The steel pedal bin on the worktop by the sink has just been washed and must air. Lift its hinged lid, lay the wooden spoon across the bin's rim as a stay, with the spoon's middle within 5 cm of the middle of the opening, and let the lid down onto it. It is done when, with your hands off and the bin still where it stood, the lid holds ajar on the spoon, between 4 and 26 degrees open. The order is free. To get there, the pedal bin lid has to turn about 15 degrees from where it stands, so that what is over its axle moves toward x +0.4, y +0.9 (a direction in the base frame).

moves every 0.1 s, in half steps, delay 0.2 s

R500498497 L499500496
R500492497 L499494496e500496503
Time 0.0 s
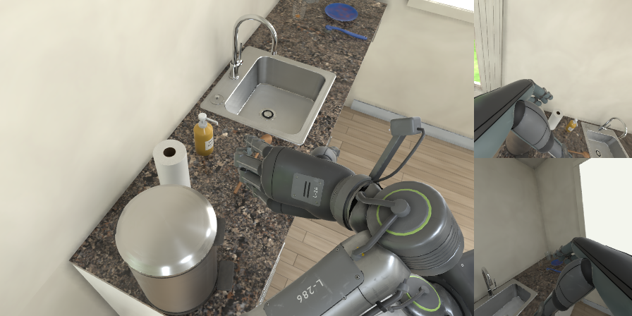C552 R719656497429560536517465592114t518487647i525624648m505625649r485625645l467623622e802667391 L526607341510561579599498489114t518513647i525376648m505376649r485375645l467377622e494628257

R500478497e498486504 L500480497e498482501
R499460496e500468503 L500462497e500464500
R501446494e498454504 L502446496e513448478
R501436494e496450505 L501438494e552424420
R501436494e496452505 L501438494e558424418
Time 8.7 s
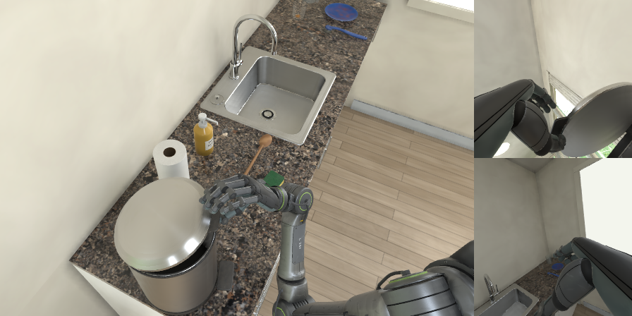C552 R719638497429560536517465592114t518487647i525624648m505625649r485625645l467623622e802649391 L491675350418509444523595481058t517483648i525407649m505408650r485406645l467404630e547752311

L422428499461508495500t501497500
L426438498464512492500t501497500
L429448496468514491500
L428454497472514486500
L419454499477510480500
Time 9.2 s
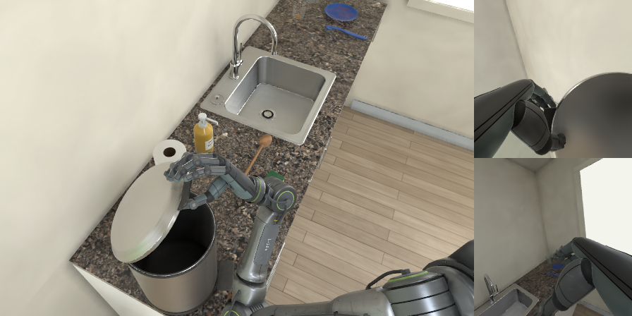C552 R719638497429560536517465592114t518487647i525624648m505625649r485625645l467623622e803649391 L474656352415497448526583451056t518481648i525407649m505408650r485406645l467404630e513732302

L413454501481504472500
L411458502486494465500
L415464504489488463500
L420470503489482463500
L424474505489480463500t499500500
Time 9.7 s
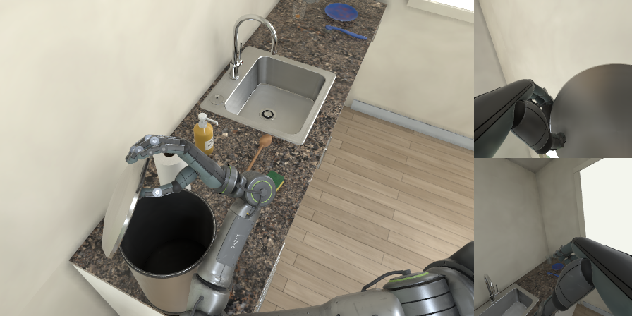C552 R719638497429560536517465592114t518487647i525624648m505625649r485625645l467623622e802649391 L453645353412504452539565435055t518480648i525407649m505408650r485406645l467404630e486695291

L425480504489480463500
L428484504489482463500t499501500
L432490504489484463500
L438492504489486466500
L449488509492490473500
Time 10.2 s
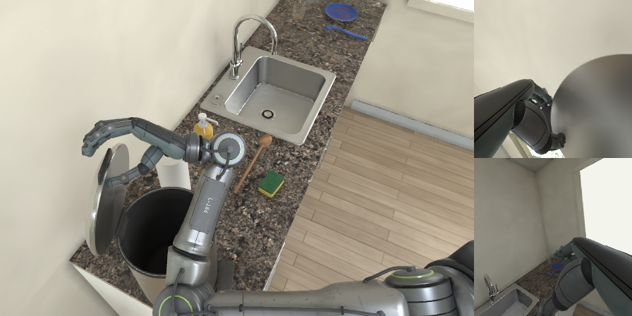C552 R719638497429560536517465592114t518487647i525624648m505625649r485625645l467623622e802649391 L438641354424521439563546437055t518480648i525407649m505408650r485406645l467404630e482683299

L462482519495494481500
L477464535497498490500
L489450551
L497444555
L502450549
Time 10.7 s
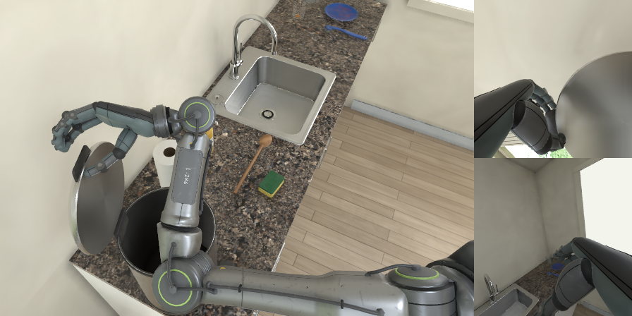C552 R719637497429560536517465592114t518487647i525624648m505625649r485625645l467623622e803649390 L427636359434531431575527440056t518481648i525407649m505408650r485406645l467404630e483676317

L502468529
hold
hold
hold
hold
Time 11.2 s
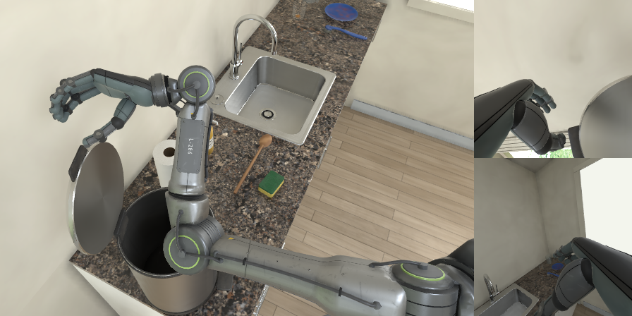C552 R719638497429560536517465592114t518487647i525624648m505625649r485625645l467623622e803648390 L428628368434531432575527440056t517481648i525407649m505408650r485406645l467404630e485674328

hold
L502498499
L503498500
L504496499
L503498498
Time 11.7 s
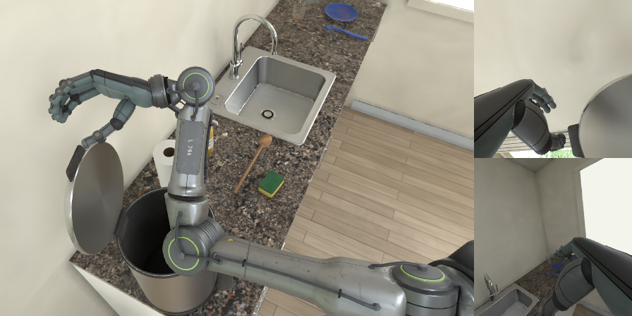C552 R719638497429560536517465592114t518487647i525624648m505625649r485625645l467623622e803649390 L427628368434530432575528440056t517481648i525407649m505408650r485406645l467404630e485674327

hold
hold
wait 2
Lt500503500i499496501m500504498r500501500
Lt500512502i498487502m500521487r500514495l501506500
Lt500523501i495477501m501534467r501536477l505530491
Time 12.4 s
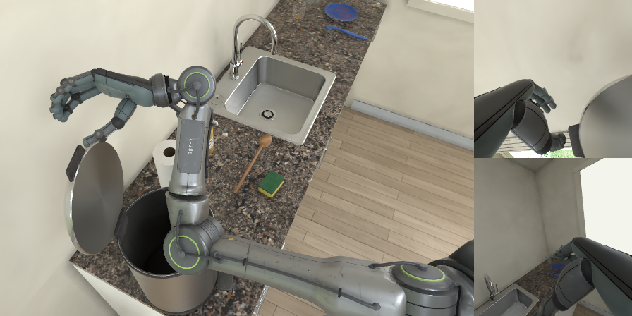C552 R719638497429560536517465592114t518487647i525624648m505625649r485625645l467623622e803648390 L428628368434530432575528440056t517481648i525407649m505408650r485406645l467404630e485674328

Lt501525499i495477498m502532451r502540453l507545471
Lt501518497i496485496m502517461r503526444l506538448
Lm501505477r502509466l502517456
Lm501501490r501501489l500501478
Lm500500495r500500497l500498493
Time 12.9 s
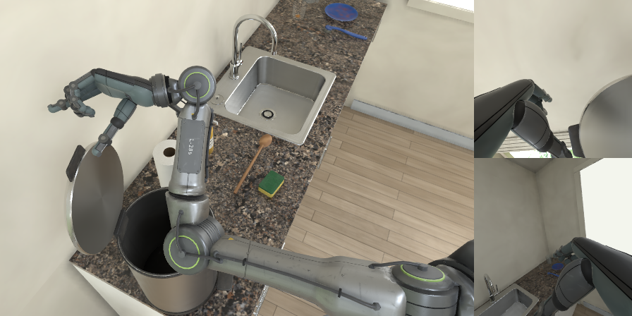C552 R719638497429560536517465592114t518487647i525624648m505625649r485625645l467623622e803648390 L428628368434530432575528440077t518509648i519380649m507448599r487452595l474453597e485674328

Lr500499495l501499496
hold
Lr500500498
Ll500500499
hold
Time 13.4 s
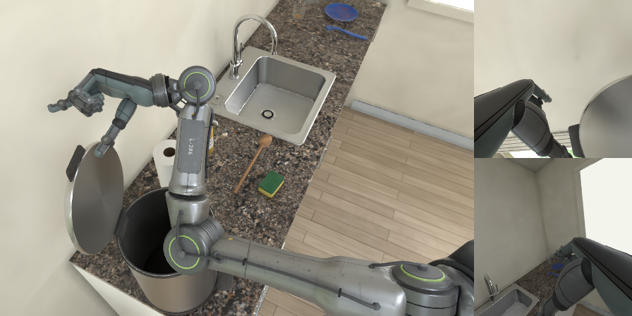C552 R719638497429560536517465592114t518487647i525624648m505625649r485625645l467623622e803648390 L428628368434530432575528440080t518512647i518381649m507448588r488452579l475454571e485674328

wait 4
L501504512508500494500t500493501i500501500
L502514529514500489500t500489501i500505500
L505524554524502482500t499488501i499506499
L507534572529502478500t499489500i499504498
L511542587533504475500t500489500i500503498
L514550595535502473500t500490499i500505499
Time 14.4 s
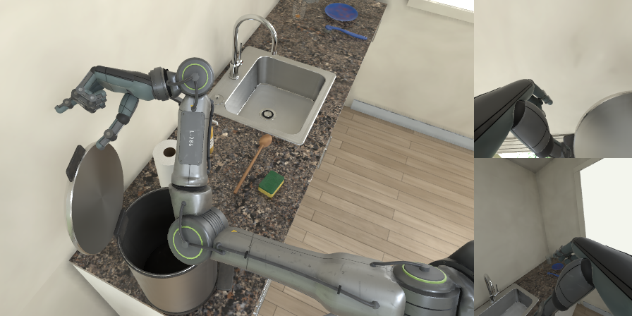C552 R719638497429560536517465592114t518487647i525624648m505625649r485625645l467623622e803649390 L428632375436542436577528442063t518500648i518390651m507448588r488452579l475454571e487673333

L520560595532502473500t500490494i500507500
L523566596529502475500t500489486i500510495
L527574592526502478500t501490483i500510490
L529578588524500479500t501494487i501509485
L533584583520498480500t501494494i501508486
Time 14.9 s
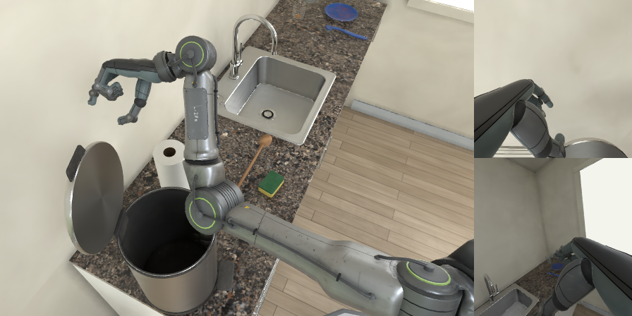C552 R719638497429560536517465592114t518487647i525624648m505625649r485625645l467623622e803648390 L433646398447569450582524448038t518481638i518402646m507448588r488452579l475454571e495672349

L536588578517498482500t501494498i502509492
L544590575512500486500t501497499i502509497
L550590570510500487500t501496499i501502499
L558588566509498488500t500495500i500503500
L563588563507498490500t499501500i500505499
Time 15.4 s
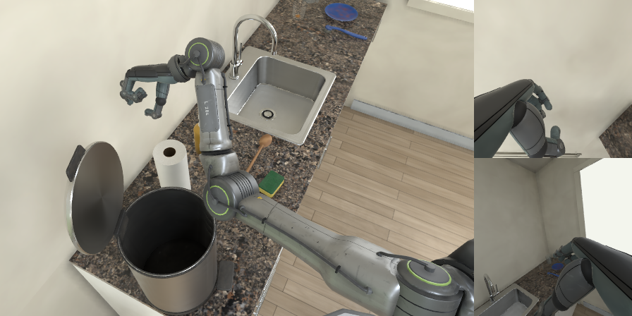C552 R719638497429560536517465592114t518487647i525624648m505625649r485625645l467623622e803648390 L443666418459581459585519452022t520473628i520417630m507448588r488452579l475454571e504677360

L568590559t500496498i502512496m500500497r500499497l500500498
L570592555504500495500t501500500i500501500m500499500r499500500l501500500
L570592552504500495500t501499500i500500501m500500501r500500501
L571592551502500493500t500500501i499495502l500500501
L572592548
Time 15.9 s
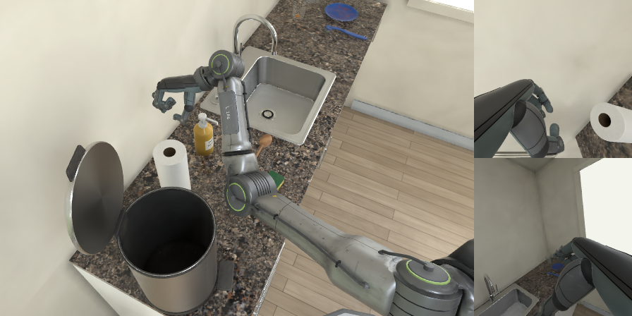C552 R719638497429560536517465592114t518487647i525624648m505625649r485625645l467623622e803648390 L458688432464585462587515453016t520469627i521423629m507448587r488452578l475454570e516688368

L572594548501500494500
L571594547502500496500
L572594546504500495500
L573596543504500495500
L573596543505500496500
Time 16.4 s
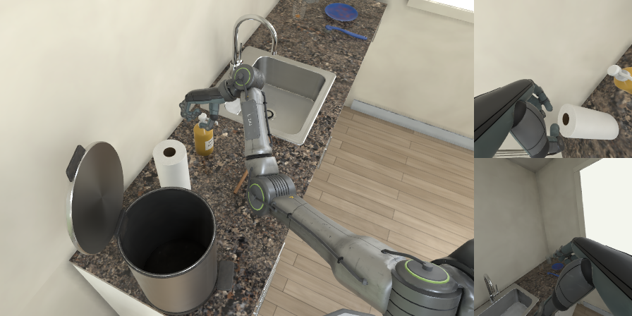C552 R719638497429560536517465592114t518487647i525624648m505625649r485625645l467623622e803648390 L475709444468587463588512454017t520468628i520420630m507448588r488452579l475454571e530699374

L573596543506500495500
L574594542508502494500
L576592540508502491500
L576592538510502490500
L578592536513502490500
